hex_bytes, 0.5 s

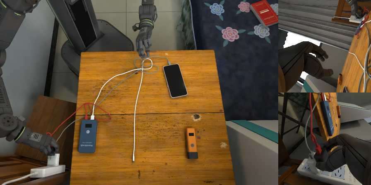R -369 883 62, 10 84 -53, 99 -7 8, 33, tips 13 17 105, 20 62 106, 6 62 105, -8 35 50, -18 34 46. L 26 792 455, 27 50 -82, 45 69 57, 31, tips 13 -18 105, 20 -61 105, 5 -61 105, -8 -34 55, -18 -33 50. Base. Camera 1551, 0 94 34, 100 0 0

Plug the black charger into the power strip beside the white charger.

78180786280A80380EC9180B81C7F98008008008027E27F98008008007F880D7FB8008008008008008009F0800800800800800800800800800800800800800800800800800800
